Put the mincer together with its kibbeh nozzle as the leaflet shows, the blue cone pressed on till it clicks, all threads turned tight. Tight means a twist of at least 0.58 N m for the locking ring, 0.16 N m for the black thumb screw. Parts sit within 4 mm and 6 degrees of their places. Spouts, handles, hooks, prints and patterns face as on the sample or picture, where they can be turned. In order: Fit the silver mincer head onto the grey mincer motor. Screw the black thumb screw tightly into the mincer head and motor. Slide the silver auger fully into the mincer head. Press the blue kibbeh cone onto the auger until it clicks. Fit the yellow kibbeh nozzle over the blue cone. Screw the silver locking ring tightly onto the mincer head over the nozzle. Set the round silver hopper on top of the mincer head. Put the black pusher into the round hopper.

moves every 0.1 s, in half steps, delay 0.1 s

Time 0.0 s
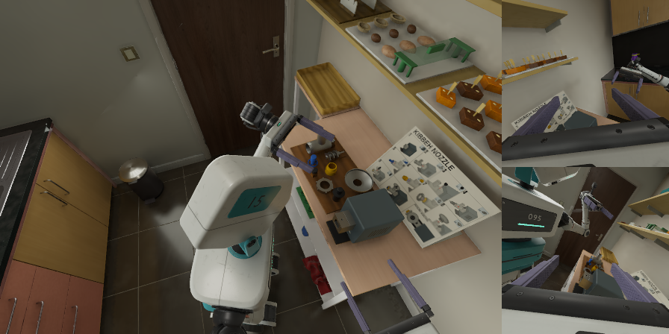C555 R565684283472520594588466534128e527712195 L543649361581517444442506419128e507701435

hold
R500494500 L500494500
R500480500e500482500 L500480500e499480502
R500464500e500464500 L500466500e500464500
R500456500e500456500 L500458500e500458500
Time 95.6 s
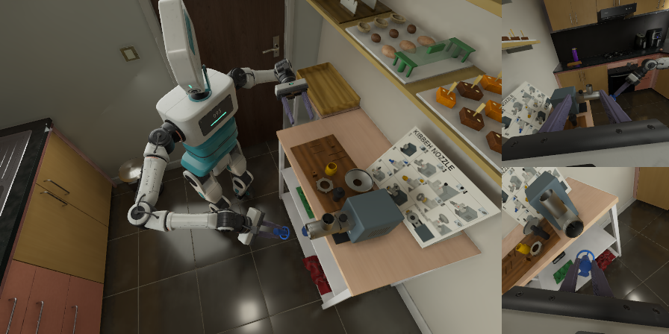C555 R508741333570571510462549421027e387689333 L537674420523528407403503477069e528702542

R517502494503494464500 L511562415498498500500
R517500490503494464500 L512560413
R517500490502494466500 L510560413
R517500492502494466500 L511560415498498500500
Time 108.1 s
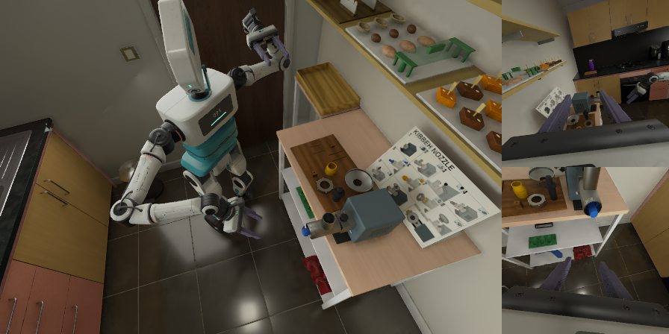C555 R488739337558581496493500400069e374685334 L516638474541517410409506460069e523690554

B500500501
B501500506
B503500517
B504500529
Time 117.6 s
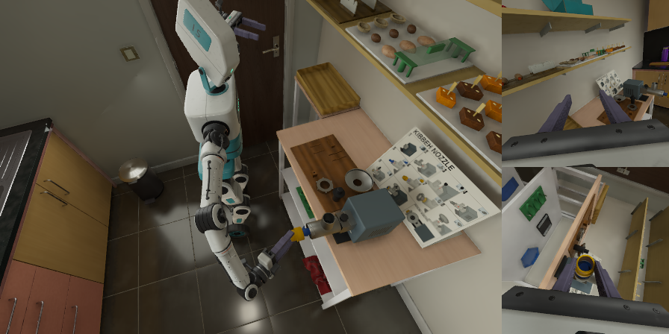C555 R522742330566511574492403522043e452679324 L499638532590517459458506410069e452690598

R522498504
R518500505
R514500504
R515498502
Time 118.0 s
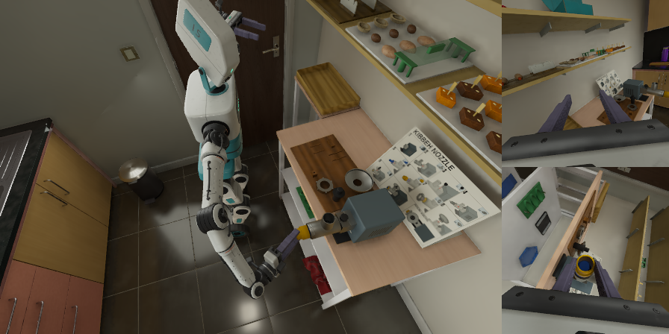C555 R528742331566511574492403522043e454680324 L499638532590517459458506410069e452690598

R518498503
R521500506
R524500506
R524498506
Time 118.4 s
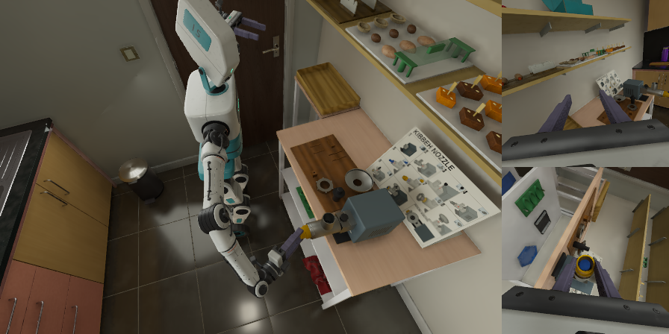C555 R532741332566511574492403522043e455681324 L499638532590517459458506410069e452690598

R521498506
hold
R503500500
hold
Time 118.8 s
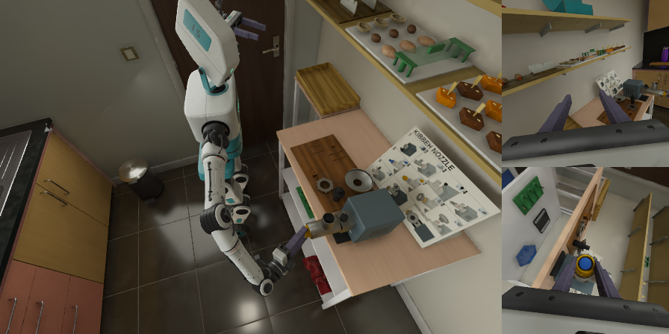C555 R535741333566511574492403522043e456681324 L499638532590517459458506410069e452690598

R503500500
R503500500500502500513
hold
hold
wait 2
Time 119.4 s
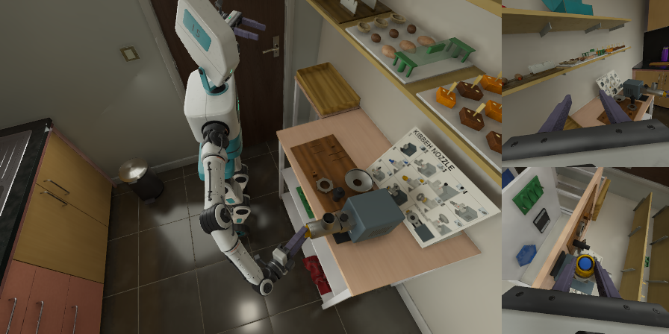C555 R535741333566511574492403522044e456681324 L499638532590517459458506410069e452690598

hold
hold
hold
hold
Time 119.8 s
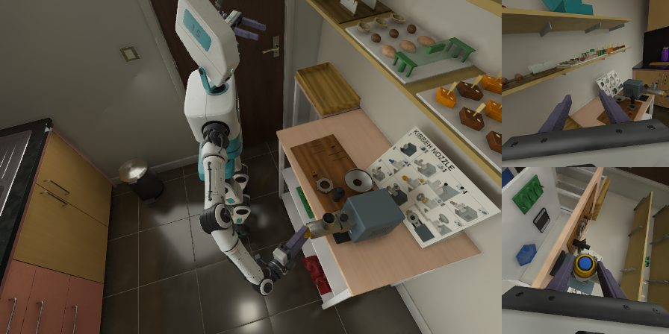C555 R535741333567511574492403522056e456681324 L499638532590517459458506410069e452690598

R482502497
R465504499498502501500
R469506522497508508500
R482508553495516515500
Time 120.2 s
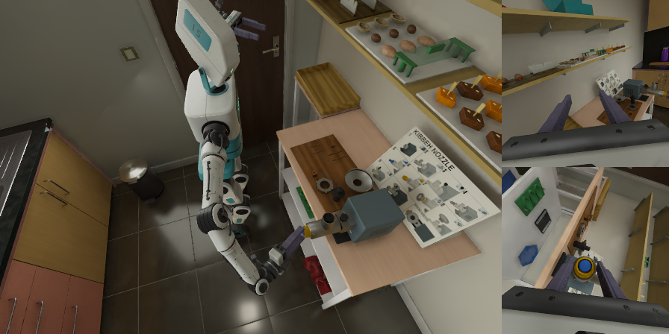C555 R531742333568513572494403523056e453680324 L499638532590517459458506410069e452690598

R496510575492522518500e413446507
R505512588490524522540e425448512
R514510589491524524540e451448514
R517512583491522526540e474452512
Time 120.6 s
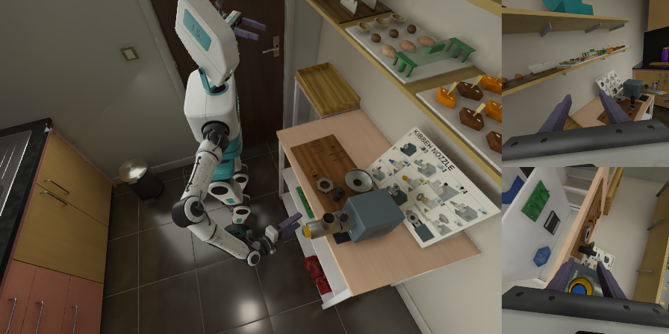C555 R531744352577529557515405528068e435665326 L499638532590517459458506410069e452690598

R520512578492520528532
R522512571494518529500
R524512564494518529500
R527514559492516531500
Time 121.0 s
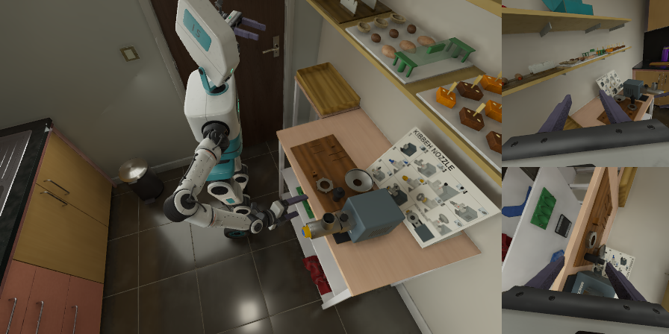C555 R535747366576546545536412529100e433661327 L499638532590517459458506410069e452690598

R529512554492516531500
R529512549492516531500
R531512542492516531500
R530512537492516531500
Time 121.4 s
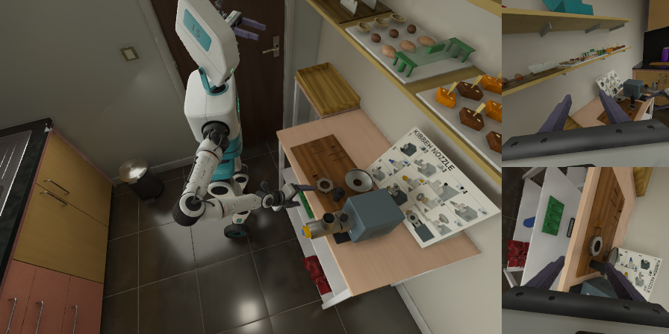C555 R542749378568565533559424528100e438664326 L499638532590517459458506410069e452690598

R533510535492516531500
R533510532492514531500
R532510528492514531500
R532510525492516531500
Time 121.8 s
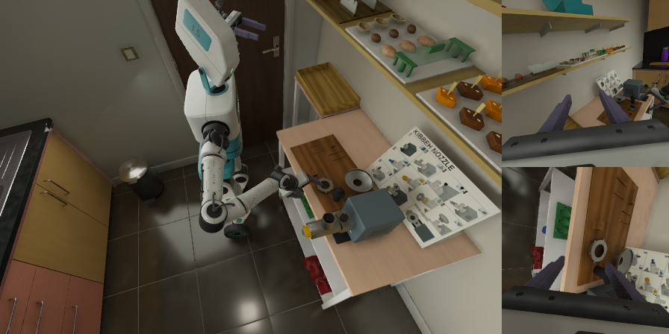C555 R550751387551583521580445523100e460679325 L499638532590517459458506410069e452690598

R534508524491516529500
R534508524489514530500
R534508521491514532500
R533508519492516531500
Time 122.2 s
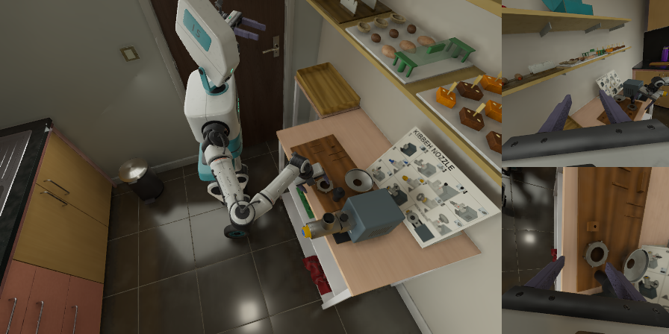C555 R557753392532594511593467516100e482692333 L499638532590517459458506410069e452690598

R531508518492516531500
R532508515491516529500
R532506515492514528500
R527504513494512524500
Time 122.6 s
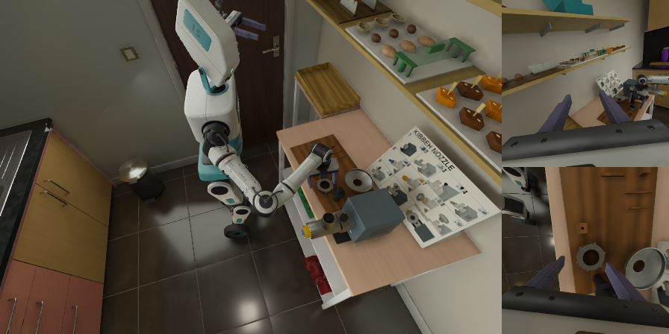C555 R564754396513599503599487507100e496695343 L499638532590517459458506410069e452690598

R519502510496510517500
R512502505495506510500
R507502502497504505500
hold
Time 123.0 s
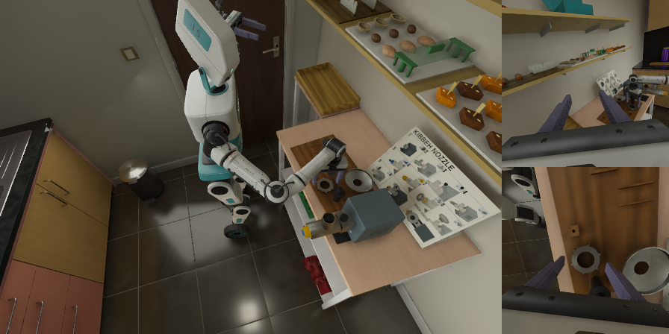C555 R567755398500600500600500501100e506696353 L499638532590517459458506410069e452690598

hold
hold
hold
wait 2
R500512500
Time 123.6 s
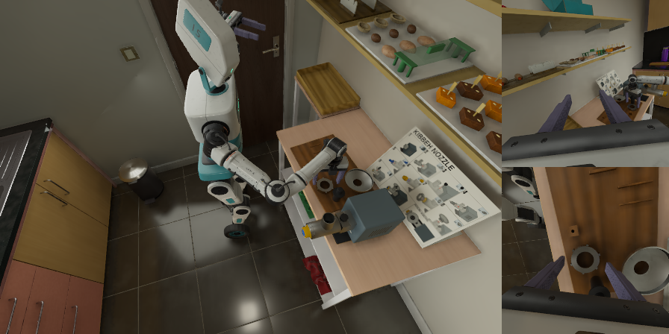C555 R568755398500600500600500501100e507695354 L499638532590517459458506410069e452690598

R500526500
R500534500
R500536500
R500532500
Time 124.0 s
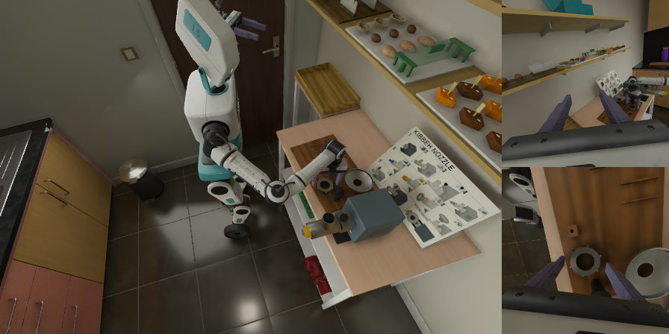C555 R568760398500600500600500501100e507697354 L499638532590517459458506410069e452690598

R501524502
R500512500
hold
R500500500
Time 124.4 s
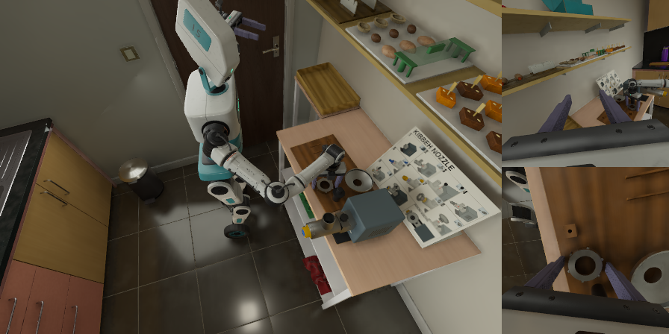C555 R568765398500600500600500501100e506699354 L499638532590517459458506410069e452690598

R500500500500500500460
R500500500500500500460
R500500500500500500460
hold
R500500500500500500460
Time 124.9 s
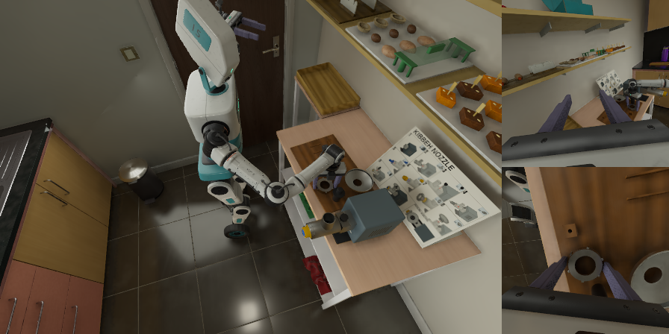C555 R568765398500600500600500501080e506699354 L499638532590517459458506410069e452690598

R500500500500500500490
R500500500500500500490
R500500500500500500490
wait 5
R500480500
R498460501
R493444501504502499500
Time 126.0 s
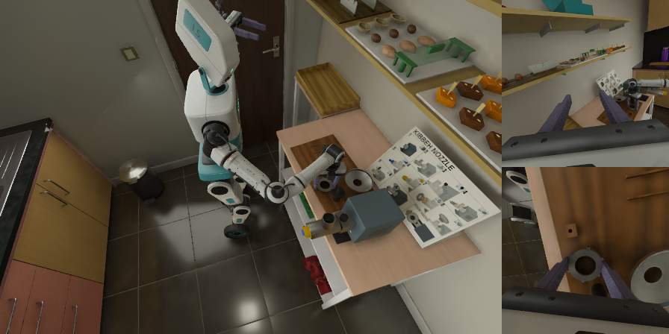C555 R568764398500600500600500501079e506699354 L499638532590517459458506410069e452690598

R486440499510504499500
R470448497516508500500
R456462498524512497500
R446474496530514498500
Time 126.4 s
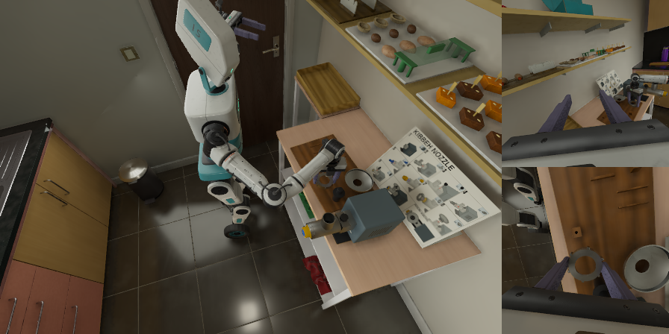C555 R563751398502600509600499496079e500695346 L499638532590517459458506410069e452690598

R442480495533516498500
R444484493533516498500
R444486491533516498500
R446490486533516498500
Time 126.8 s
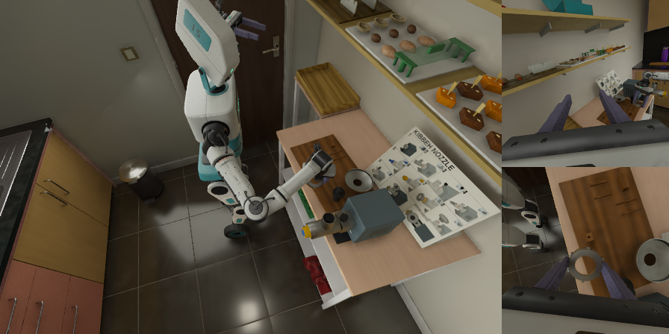C555 R552747396506596529599498485079e486693335 L499638532590517459458506410069e452690597

R446494481531516496500
R448500474531516496500
R451502471531516496500
R453504467531518496500
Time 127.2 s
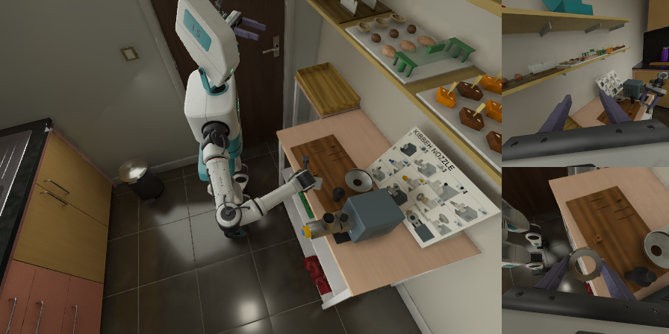C555 R540746392514586550596500473079e464682326 L499638532590517459457506410069e452690597

R457504463531520496500
R460504460530520498500
R463506458529520496500
R466506458529520496500
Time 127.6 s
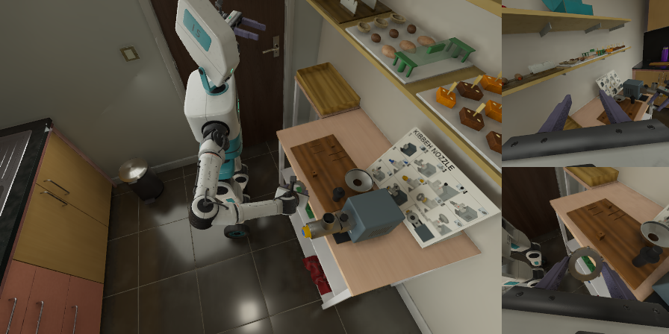C555 R529747383526570567590507458079e445665325 L499638532590517459458506410069e452690598

R469506455529520496500
R472506456529520496500
R475506456529522496500
R476504454528522499500
